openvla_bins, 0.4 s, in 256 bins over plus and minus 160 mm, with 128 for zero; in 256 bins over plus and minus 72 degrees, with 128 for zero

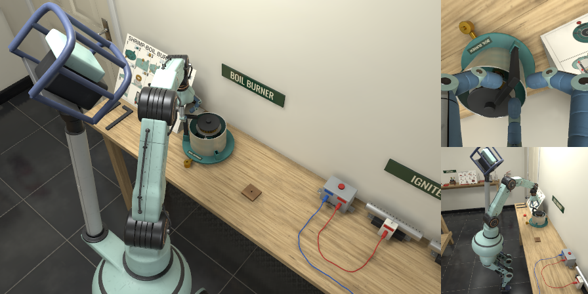R -140 -132 1619, 4 63 77, 10 -77 63, 34, tips 0 -26 133, 22 12 132, -21 12 132. Base. Camera 1330, 0 -64 -76

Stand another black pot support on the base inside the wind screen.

128 117 115 128 128 128 66 128 128 128 128 128 128 128 128 128 128 128 128
